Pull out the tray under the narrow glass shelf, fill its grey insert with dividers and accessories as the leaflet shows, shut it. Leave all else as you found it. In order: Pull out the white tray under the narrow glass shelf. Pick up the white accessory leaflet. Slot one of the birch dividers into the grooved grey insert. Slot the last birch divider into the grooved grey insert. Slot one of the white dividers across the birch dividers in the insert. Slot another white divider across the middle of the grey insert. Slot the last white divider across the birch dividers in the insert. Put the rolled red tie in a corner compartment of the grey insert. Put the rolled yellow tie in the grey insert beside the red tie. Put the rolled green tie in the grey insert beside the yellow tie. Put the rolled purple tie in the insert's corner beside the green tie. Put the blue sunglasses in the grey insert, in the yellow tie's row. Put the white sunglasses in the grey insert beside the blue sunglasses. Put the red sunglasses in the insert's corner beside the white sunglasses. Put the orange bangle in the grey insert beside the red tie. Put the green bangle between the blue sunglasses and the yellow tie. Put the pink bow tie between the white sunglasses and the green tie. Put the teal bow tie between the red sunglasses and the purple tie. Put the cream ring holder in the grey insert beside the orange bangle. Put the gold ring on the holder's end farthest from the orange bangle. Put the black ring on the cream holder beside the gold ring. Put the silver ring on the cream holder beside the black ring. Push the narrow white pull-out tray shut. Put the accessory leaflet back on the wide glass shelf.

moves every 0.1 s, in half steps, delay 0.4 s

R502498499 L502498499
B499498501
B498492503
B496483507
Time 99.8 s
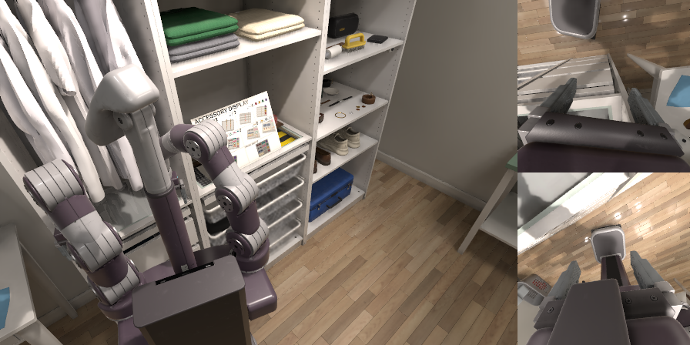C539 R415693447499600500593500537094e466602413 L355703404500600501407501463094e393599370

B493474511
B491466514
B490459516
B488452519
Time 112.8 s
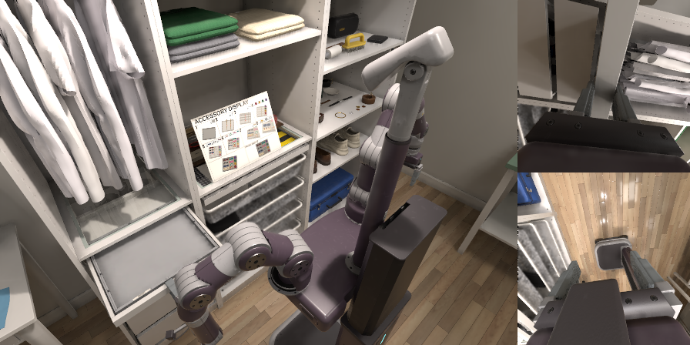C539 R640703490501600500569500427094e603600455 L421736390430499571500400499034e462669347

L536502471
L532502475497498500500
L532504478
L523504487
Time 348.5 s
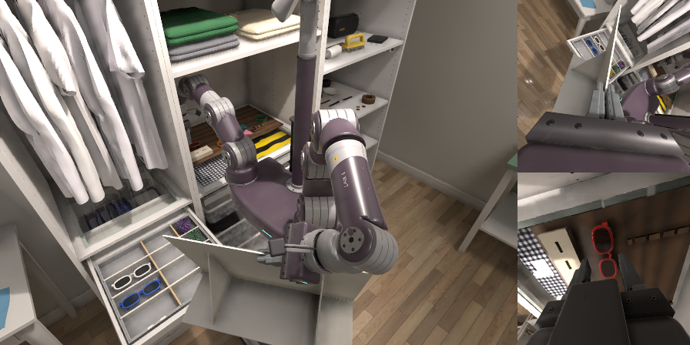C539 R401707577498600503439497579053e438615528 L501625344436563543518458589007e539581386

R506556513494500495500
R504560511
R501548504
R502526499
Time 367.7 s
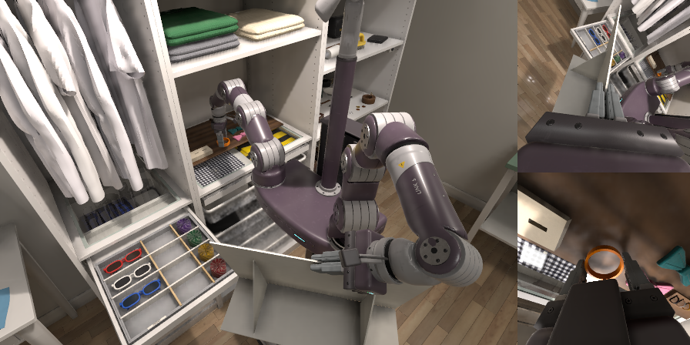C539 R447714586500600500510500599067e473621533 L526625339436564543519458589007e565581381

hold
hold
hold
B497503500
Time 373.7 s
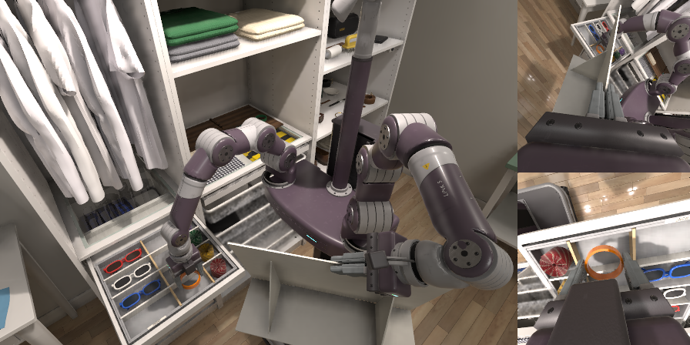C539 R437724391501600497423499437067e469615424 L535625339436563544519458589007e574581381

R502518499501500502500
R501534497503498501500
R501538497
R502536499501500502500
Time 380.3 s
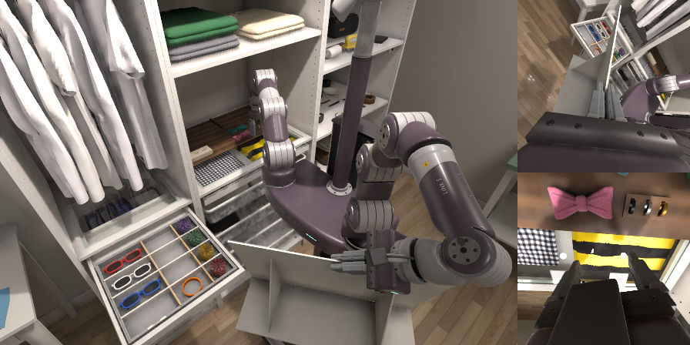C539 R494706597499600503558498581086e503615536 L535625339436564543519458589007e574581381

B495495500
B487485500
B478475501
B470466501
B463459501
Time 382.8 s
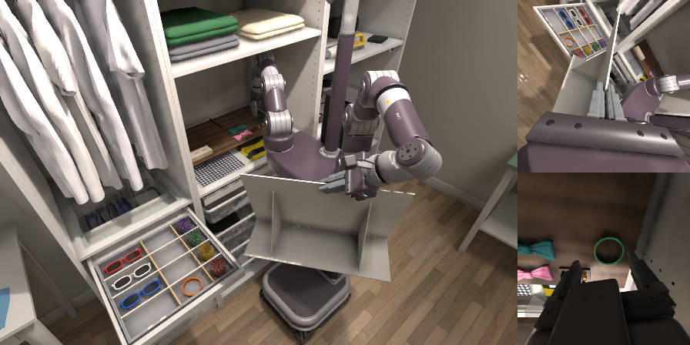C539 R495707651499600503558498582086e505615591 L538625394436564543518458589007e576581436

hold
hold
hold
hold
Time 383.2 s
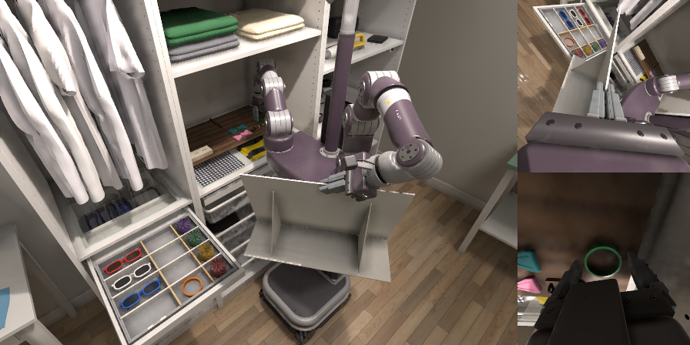C539 R497719655500600499559501581086e505626596 L538625394436564543518458589007e577581436

R499500498500500500460
R499498498500500500460
R499498498500500500460
R501498497500500500490
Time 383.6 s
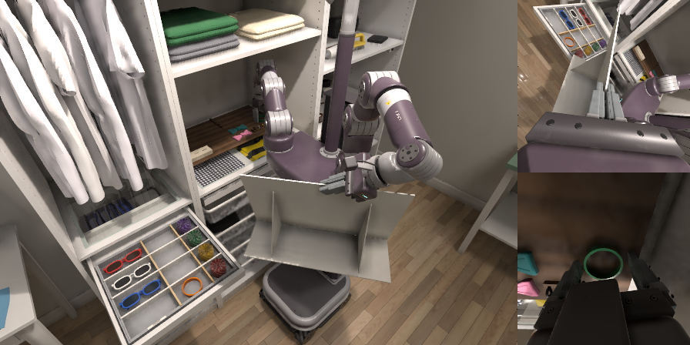C539 R497719654500600500559500581086e505626596 L538625394436563543518458589007e576581436

R501498497500500500490
R499496498500500500490
hold
R499498498
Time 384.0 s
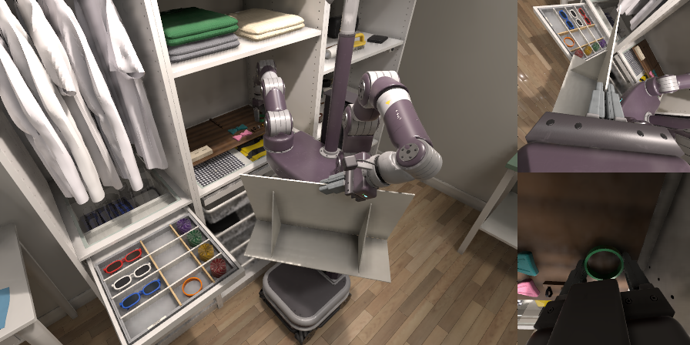C539 R497719654500600500559500581066e505626596 L538625394436564543518458589007e576581436

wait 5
R501496496
hold
hold
hold
R499498498
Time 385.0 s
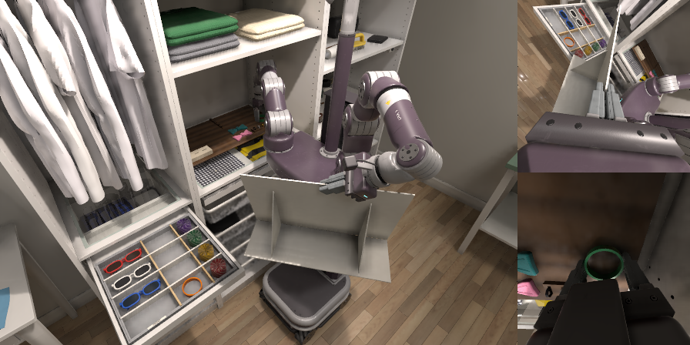C539 R497719654500600500559500581066e505626596 L538625394436564543518458589007e576581436

R499494498
R499474498
R500452494
R503432478
R506428465
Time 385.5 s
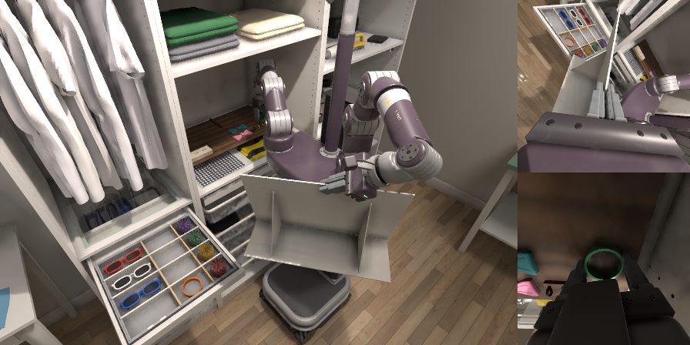C539 R497719654500600500559500581066e505625596 L538625394436564543518458589007e576581436

R505450471
hold
hold
hold
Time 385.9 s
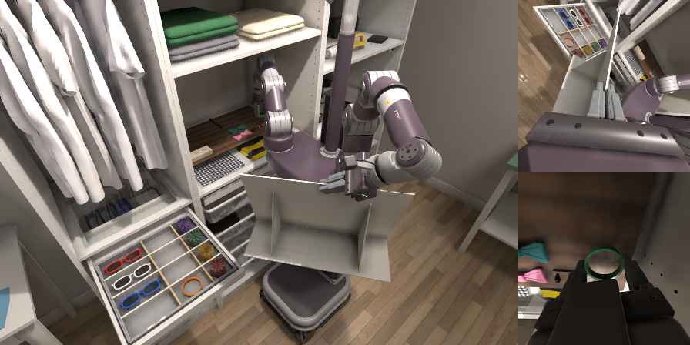C539 R497707651500600501559500581066e506615591 L538625394436564543518458589007e576581436

hold
hold
B501503500
B504513500
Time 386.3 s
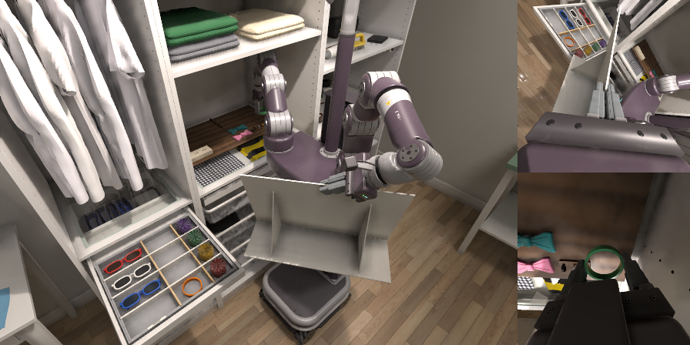C539 R498704649500600500559500581066e506613590 L538625394436564543518458589007e577581436

B509527500
B513540500
B516550500
B517555501
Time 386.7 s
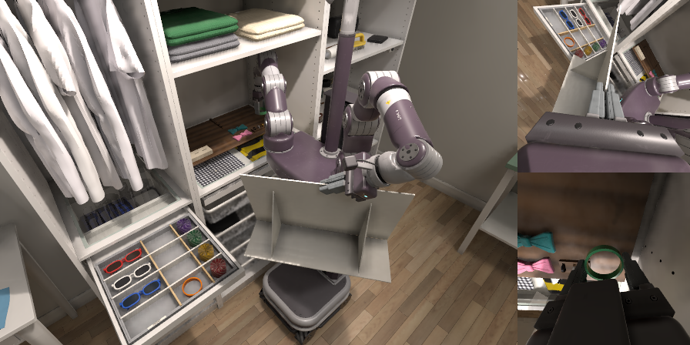C539 R498705649500600499559500581066e506613590 L538625394436564543518458589007e577581435

B518556501
B517552500
B514544500
B510532500
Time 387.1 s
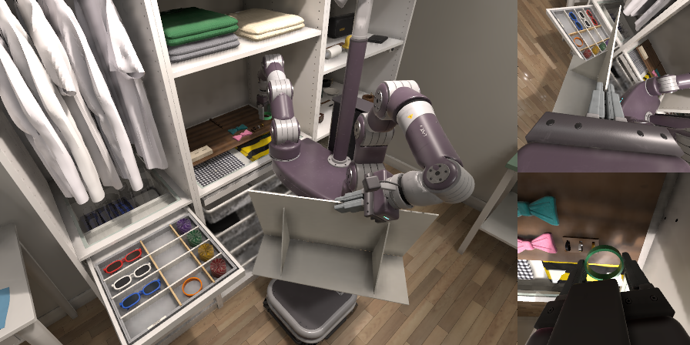C539 R505704630500600500559500581066e513612574 L546625375436563543518458589007e583582419

B506519500
hold
hold
hold
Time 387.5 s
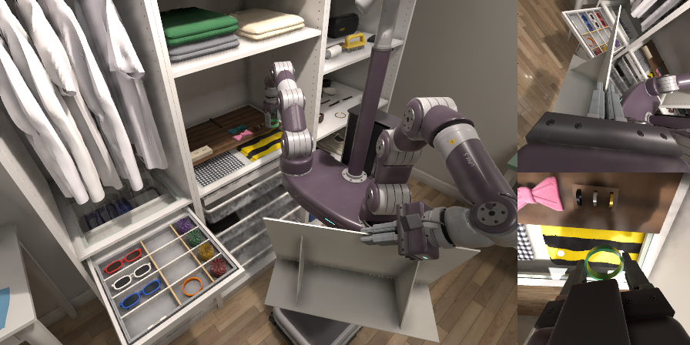C539 R513704609500600500559500581066e521613553 L554625354436563543518458589007e591581398

hold
hold
hold
hold
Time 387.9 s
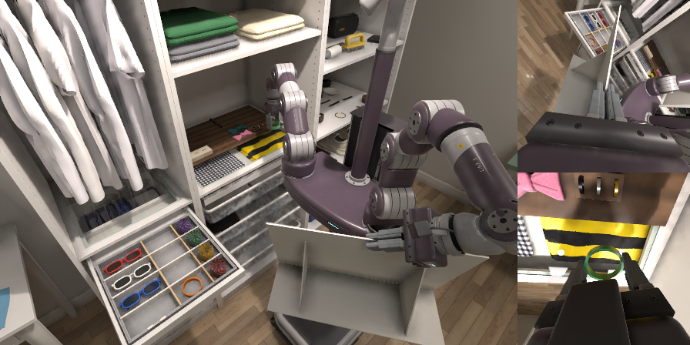C539 R514705607500600500559500581066e523613548 L555625352436564543518458589007e593581394

hold
hold
R516500445500480500500
R532500389500460500500
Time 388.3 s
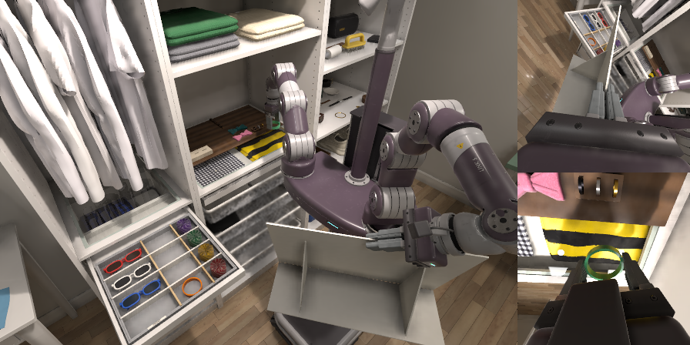C539 R514704607500600500559500581066e523613548 L555625352436563543518458589007e593581394

R539496364500454500500
R536496361498452501500
R524498364496452499500
R510502365496450499500
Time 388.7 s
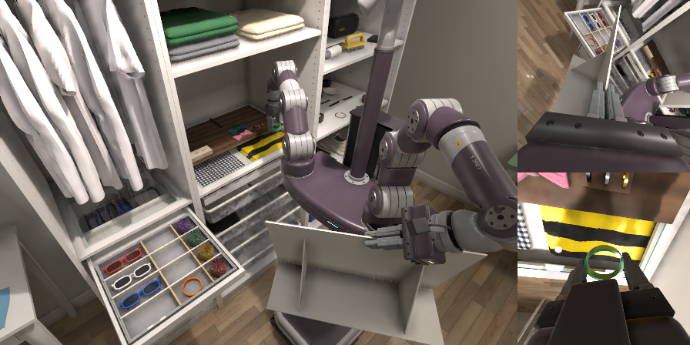C539 R517705597500600501546500589066e525606541 L555625353436564543518458589007e593581394

R487504368497448499500
R468504367498446501500
R447504374496446501500
R433504383496446501500
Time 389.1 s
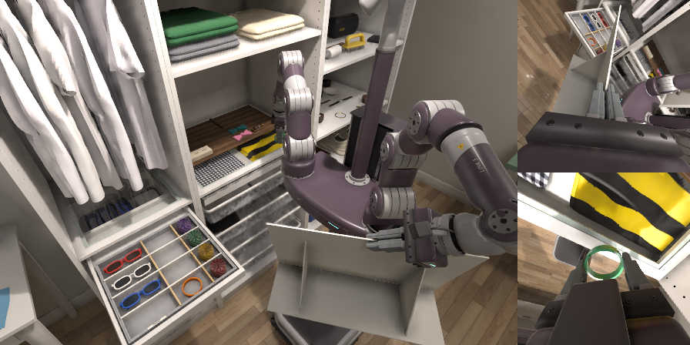C539 R522705571500600500517500599066e527596529 L555625352436563543518458589007e593581394

R421506389496448501500
R412506396496450501500
R409506399497452503500
R411506398497452503500
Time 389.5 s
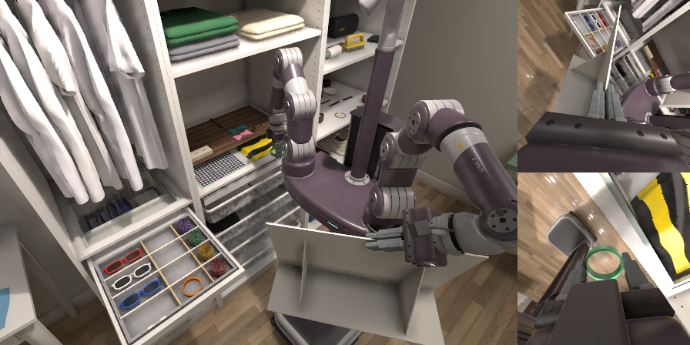C539 R514707544501600500478500598066e524589514 L555625352436563543518458589007e593581394

R414506393497452503500
R416506393495452504500
R417506390495452504500
R419506389494452502500
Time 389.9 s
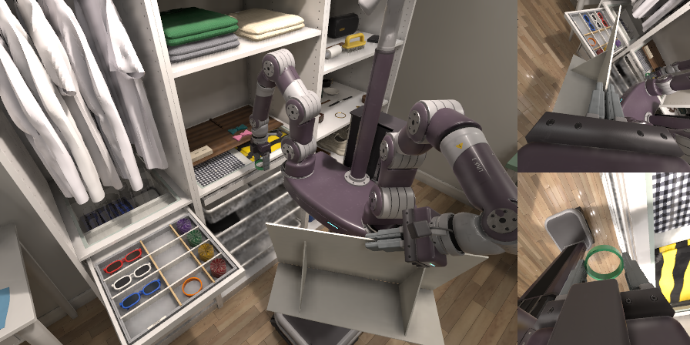C539 R495708522502600500444501583066e515587503 L555625352436563543518458589007e593581394

R421506389494452502500
R424506386495452504500
R425506383495452504500
R428508384494452502500
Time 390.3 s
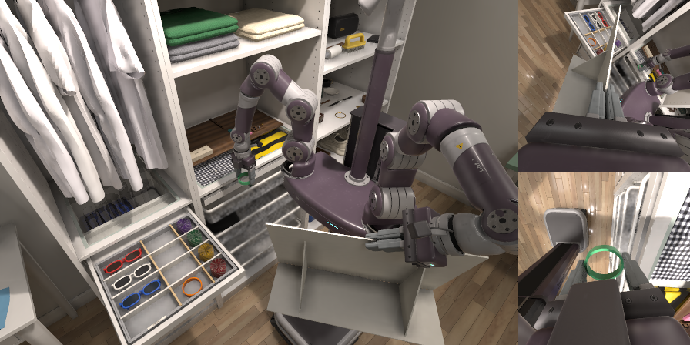C539 R478710499501600501419501558066e505589492 L555625352436563543518458589007e593581394

R430510384496452501500
R429510382497452503500
R431512383496452501500
R431512381496452501500
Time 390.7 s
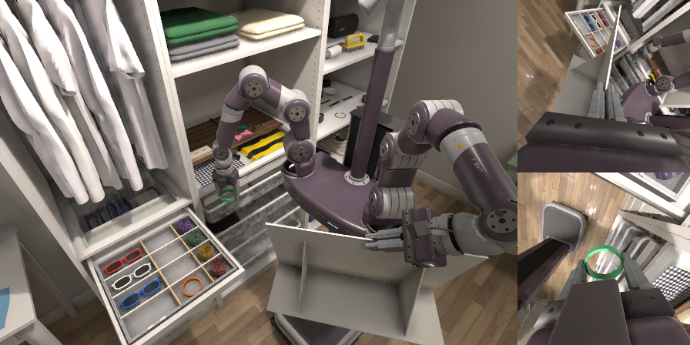C539 R461711475501600500403501526066e495592480 L555625351436563543518458589007e593581394

R433514381495454504500
R435516380495452504500
R437516381497452503500
R437516381497452503500
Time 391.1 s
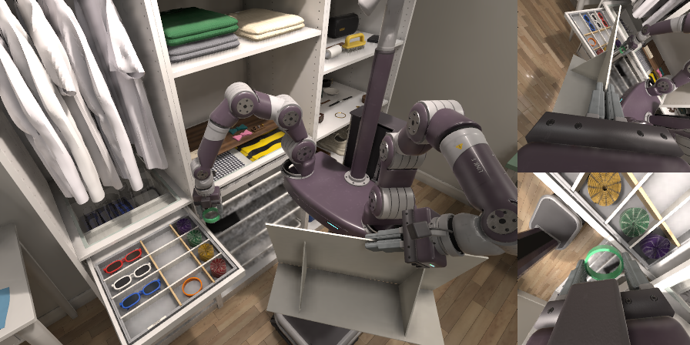C539 R446714450502600500400502491066e485600466 L555625351436563543518458589007e593581394

R442518390496454501500
R451520406496460501500
R468524439497476503500
R485524471
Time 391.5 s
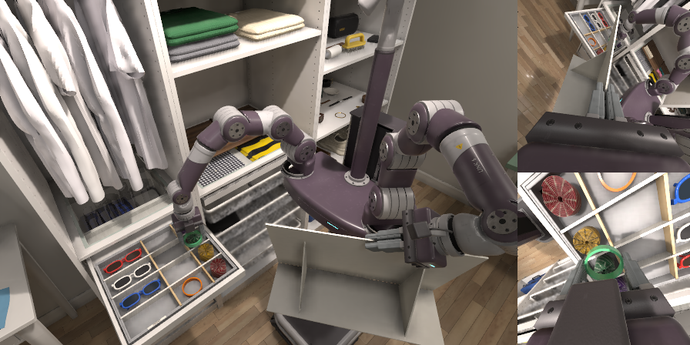C539 R432718424501600499410501457066e478612452 L555625351436563543518458589007e593581394

R495514491
hold
hold
hold
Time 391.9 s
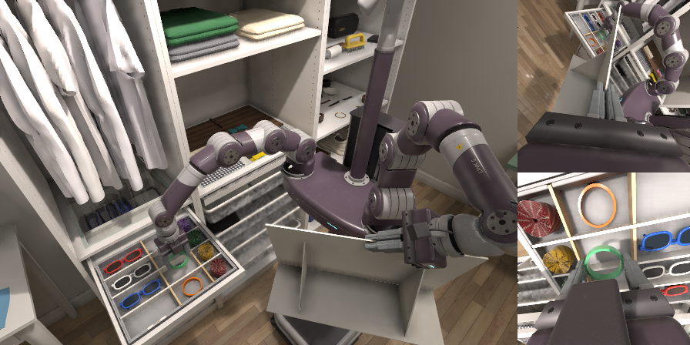C539 R424723408501600499422500437066e472628442 L554625351436563543518458589007e593581394

hold
hold
R501498504
R502498506
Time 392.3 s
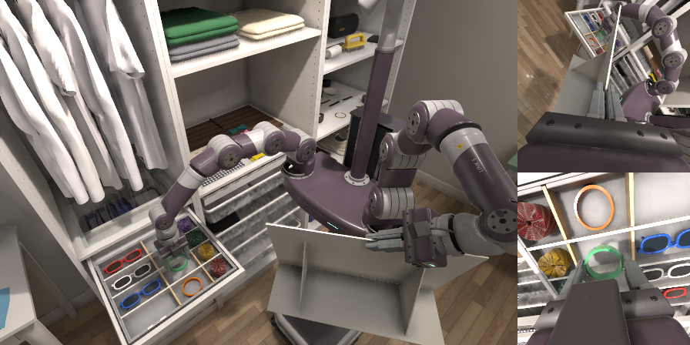C539 R423724407501600498422499437066e472630441 L555625351436563543518458589007e593581394

hold
hold
hold
R504518501500498500500
R506538500
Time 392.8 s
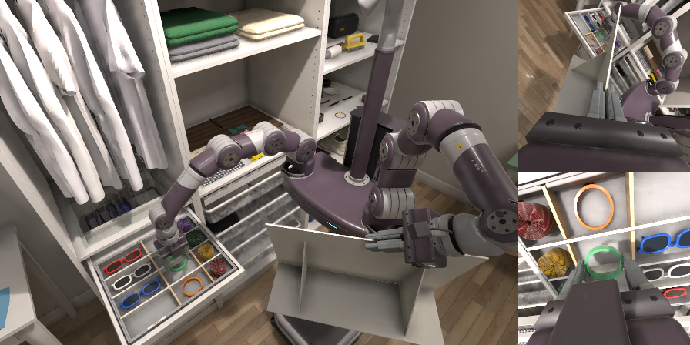C539 R423724407501600498422499437066e472630441 L555625351436563543518458589007e593581394

R504544501
R503536501
R503534501
R503532501
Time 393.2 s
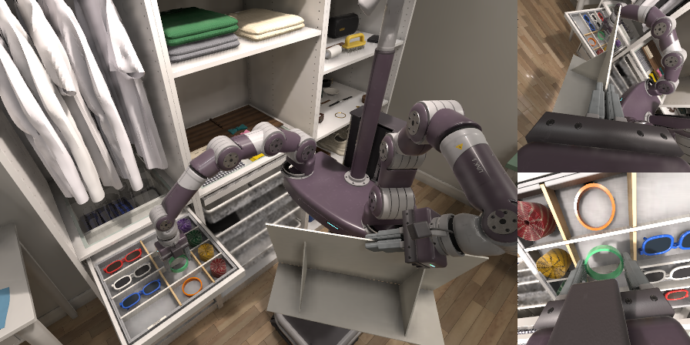C539 R424727407501600498423500436066e472631441 L555625351436563543518458589007e593581394

R501518502
hold
hold
hold
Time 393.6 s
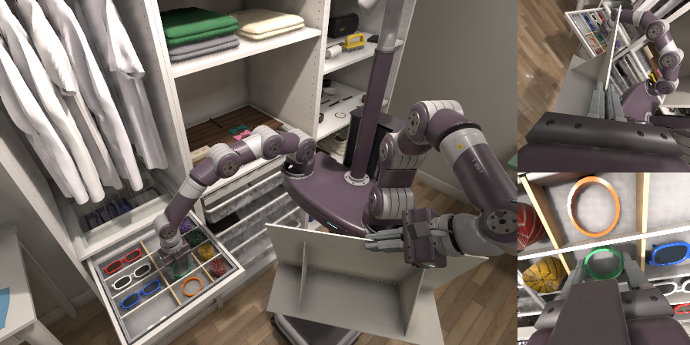C539 R424736407501600498423500436066e470637440 L555625351436563543518458589007e593581394

hold
hold
R501504502498500501510
R501504502498500501508
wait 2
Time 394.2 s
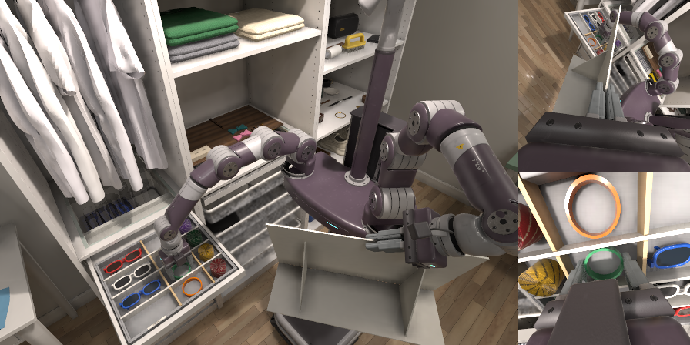C539 R424736407501600498423500436066e470639439 L555625351436563543518458589007e593581394

hold
hold
R501458502
R502418508
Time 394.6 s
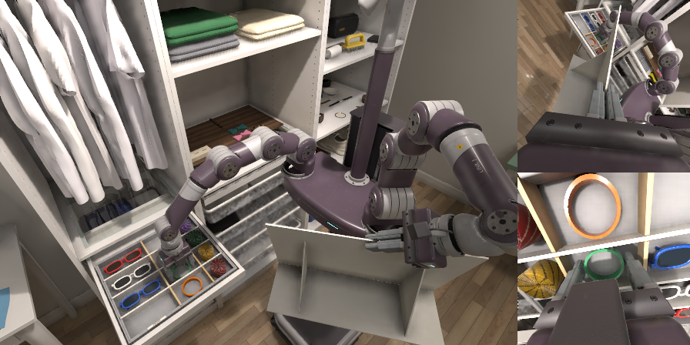C539 R424737407501600498423499436074e470639439 L555625351436563543518458589007e593581394

R514404525500504500500
R528416550502510499500
R545442582502518499500
R556468610502524499500
R564480622501528497500
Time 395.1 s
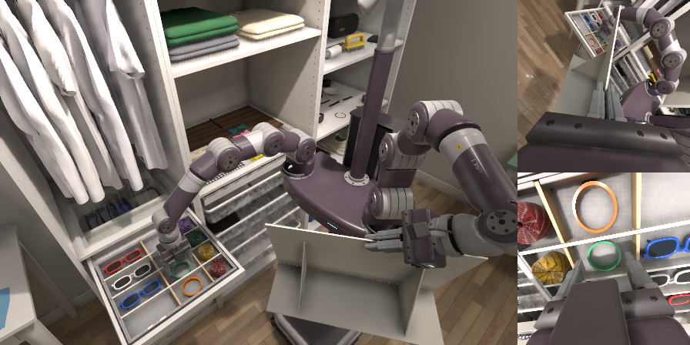C539 R424727408500600497423499437074e471632441 L554625351436564543518458589007e593581394

R564480622501528497500
R566482622504526499500
R568484623504526499468
R570484621503528497500
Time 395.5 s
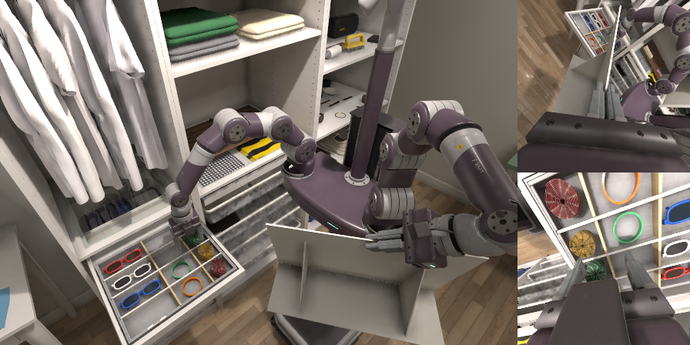C539 R436716429499600498413498451074e480610454 L555625351436563543518458589007e593581394

R570484621503528497500
R570486621504526499500
R572488620502528499500
R574490619502528499500
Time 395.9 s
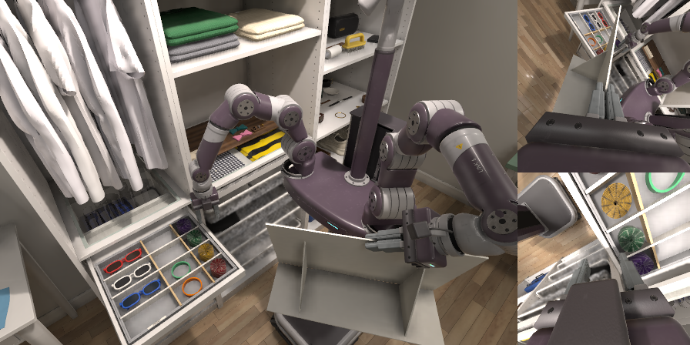C539 R448713452499600498406498467043e486601464 L555625351436563543518458589007e593581394

R575490617504528499500
R575492617504528499500
R575492617504526499500
R573492617504526499500
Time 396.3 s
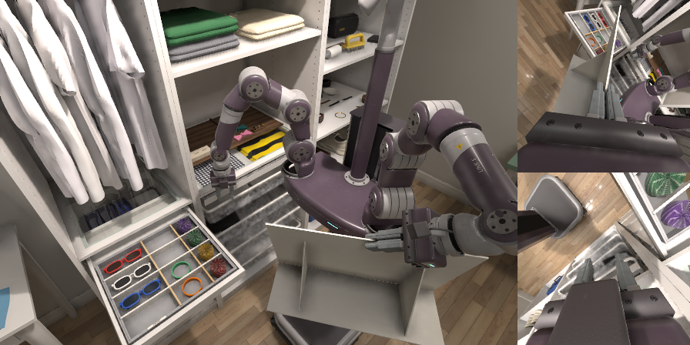C539 R464710480499600498401498489042e497591482 L555625351436564543518458589007e593581394

R569492619504528499500
R558494624503528497500
R549494629505530496500
R534494634506530498500
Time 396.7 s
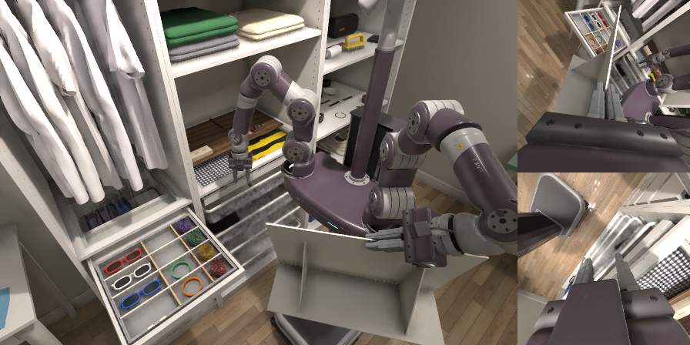C539 R478709502498600499400498507042e505589491 L555625351436564543518458589007e593581394

R520494636504530499500
R504494639504530499500
R492496639504528499500
R478496637504528499500
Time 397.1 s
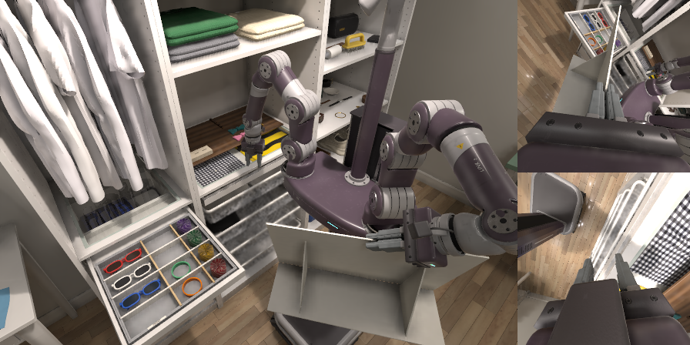C539 R490707528498600500404498528042e512588503 L555625352436563543518458589007e593581394

R469496634504528499500
R465498633504528499500
R462498632504528501500
R460496632504528501500
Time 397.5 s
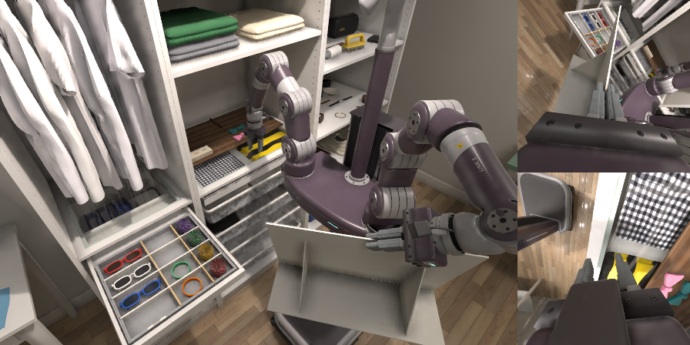C539 R489706561498600500413498550042e511596522 L555625352436564543518458589007e593581394

R463496623504526501500
R478498576504516501500
R492498528
hold
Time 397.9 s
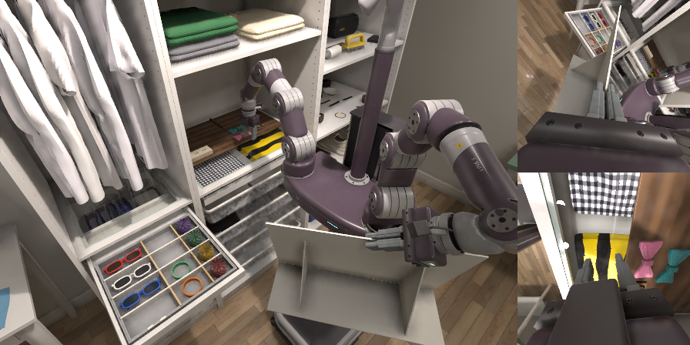C539 R482706586498600501424498565042e507604534 L555625352436564543518458589007e593581394

R501496497
hold
hold
hold
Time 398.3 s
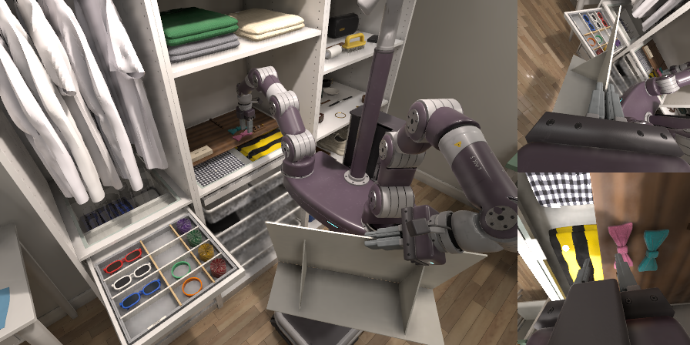C539 R478706599499600503430497571042e504615543 L555625352436564543518458589007e593581394

R499500498
hold
hold
hold
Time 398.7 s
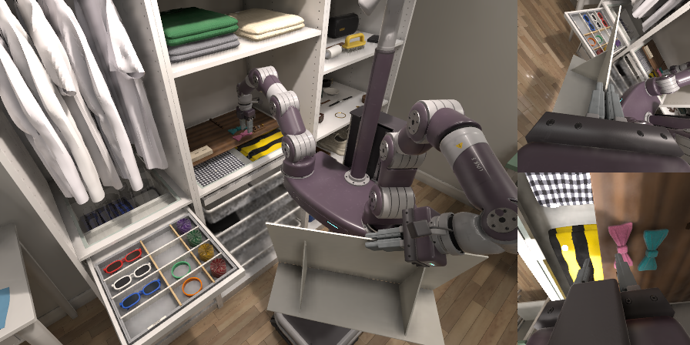C539 R478706599498600503430497571042e504615543 L555625352436564543518458589007e593581394

hold
B500496500
B501486499
B502475497
B502473497
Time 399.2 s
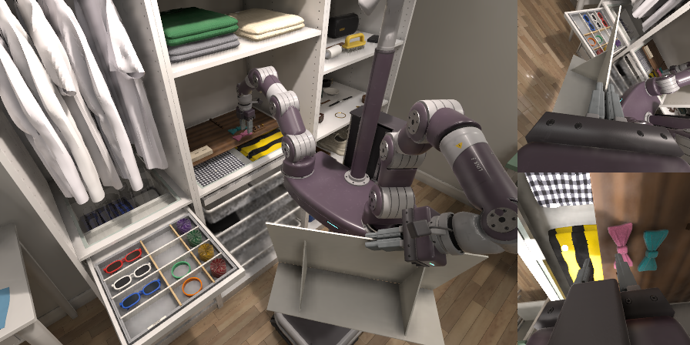C539 R478706599498600503430496571042e504615543 L555625352436564543518458589007e593581394

B501482498
hold
hold
hold
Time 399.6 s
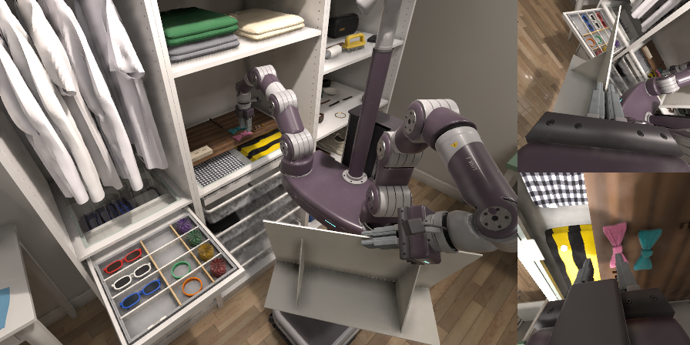C539 R474705604498600504430496572042e499615549 L550625356436563544519458589007e587581400

hold
hold
hold
hold
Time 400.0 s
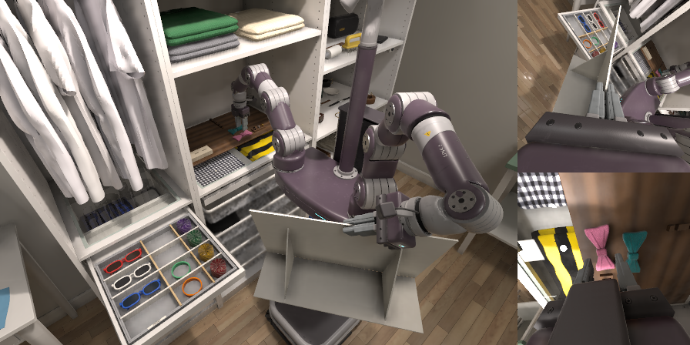C539 R472706607498600504431496572042e498614550 L547625359436563544519458589007e586582400

hold
hold
R501502497500500500500
R496530499496500499500
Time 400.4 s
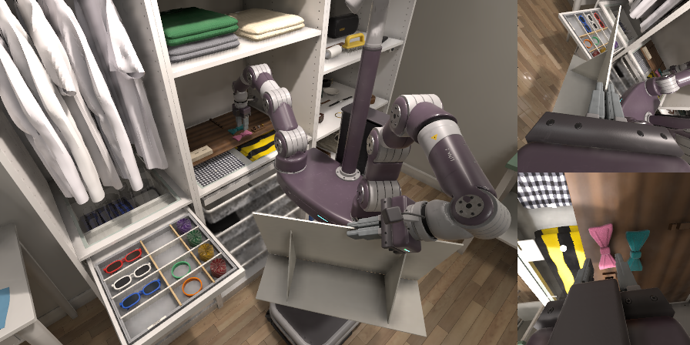C539 R472706607499600503431497572042e498615551 L547625360436564543519458589007e586581401

R492556501493500498500
R494562502495500497500
R498548501
R501524497
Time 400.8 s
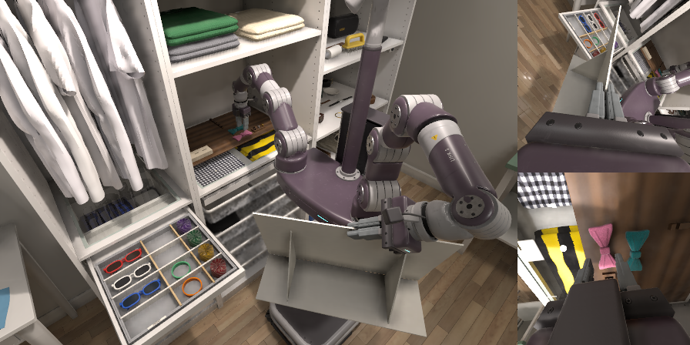C539 R472706607498600503431497572042e498615551 L547625359436563544519458589007e586581401

hold
R501498497
hold
hold
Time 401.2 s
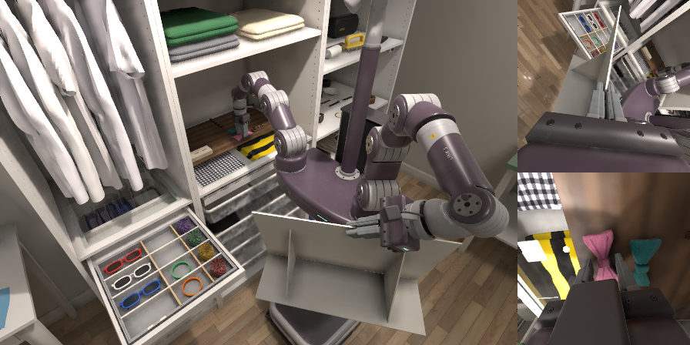C539 R471719608500600499431501572042e495625555 L547625360436564543519458589007e586581401

R500498500500500500471
R501498497
hold
hold
